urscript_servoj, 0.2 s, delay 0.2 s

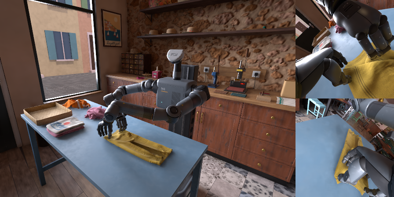R joints 19 73 -18 125 102 -70 -43, 455 -202 33, 1 1 -100, 8 100 1, 37, tips 17 20 124, 26 74 124, 6 73 124, -15 74 121. L joints 73 3 -48 56 80 -72 -41, 579 -199 31, 0 0 -100, 13 99 0, 38, tips 16 -20 124, 26 -74 125, 6 -74 124, -15 -74 121. Torso joints 536. Base. Camera 1111 550 562, -75 -59 -30, -62 78 2
servoj([0.3319, 1.2669, -0.3213, 2.1826, 1.7736, -1.2271, -0.7435]) # right
rq_move(156) # right
set_thumb([0.017, 0.020, 0.124]) # right
set_index([0.026, 0.074, 0.124]) # right
set_middle([0.006, 0.073, 0.124]) # right
set_ring([-0.015, 0.074, 0.121]) # right
servoj([1.2655, 0.0445, -0.8394, 0.9847, 1.4037, -1.2583, -0.7198]) # left
rq_move(155) # left
set_thumb([0.016, -0.020, 0.124]) # left
set_index([0.026, -0.074, 0.125]) # left
set_middle([0.006, -0.074, 0.124]) # left
set_ring([-0.015, -0.074, 0.121]) # left
set_torso([0.536])
set_base([0.000, 0.000, 0.0000])

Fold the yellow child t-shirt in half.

servoj([0.3290, 1.2598, -0.3329, 2.1790, 1.7608, -1.2201, -0.7484]) # right
set_thumb([0.017, 0.019, 0.124]) # right
set_middle([0.006, 0.074, 0.124]) # right
servoj([1.2529, 0.0467, -0.8429, 0.9894, 1.3973, -1.2491, -0.7232]) # left
set_thumb([0.017, -0.019, 0.124]) # left
